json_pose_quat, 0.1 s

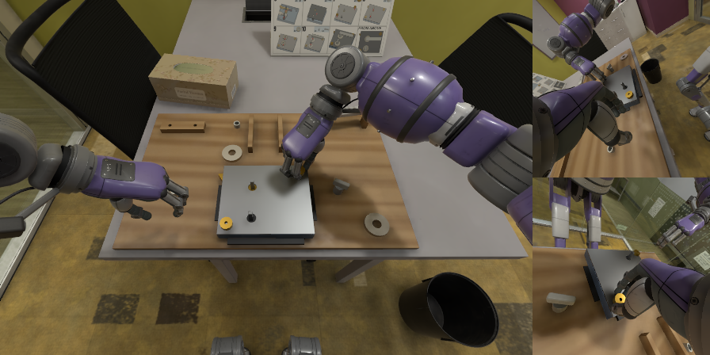R 475 -78 795, 0 0 -100, -66 75 0, 18, tips 17 30 124, 24 62 125, 6 64 126, -10 43 56. L 345 191 850, 0 0 -100, -26 96 0, 38, tips 15 -20 124, 23 -73 125, 6 -73 125, -10 -40 66. Base. Head 0 58. Camera 170 0 1246, 53 0 -85, 0 -100 0
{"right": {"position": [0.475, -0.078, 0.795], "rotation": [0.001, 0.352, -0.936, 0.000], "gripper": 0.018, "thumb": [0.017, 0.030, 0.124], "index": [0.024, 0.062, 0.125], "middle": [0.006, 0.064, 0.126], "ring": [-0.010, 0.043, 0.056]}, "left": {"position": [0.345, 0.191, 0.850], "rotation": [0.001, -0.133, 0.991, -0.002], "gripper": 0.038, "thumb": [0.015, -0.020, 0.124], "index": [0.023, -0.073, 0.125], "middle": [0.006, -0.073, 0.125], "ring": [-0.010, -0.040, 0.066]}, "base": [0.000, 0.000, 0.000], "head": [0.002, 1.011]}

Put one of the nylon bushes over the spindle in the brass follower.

{"right": {"position": [0.476, -0.078, 0.795], "rotation": [0.001, 0.306, -0.952, 0.000], "gripper": 0.003, "thumb": [0.020, 0.042, 0.121], "index": [0.022, 0.055, 0.123], "middle": [0.006, 0.060, 0.124], "ring": [-0.010, 0.043, 0.055]}, "left": {"position": [0.346, 0.192, 0.850], "rotation": [0.000, -0.132, 0.991, -0.001], "thumb": [0.014, -0.020, 0.124], "ring": [-0.010, -0.041, 0.066]}}
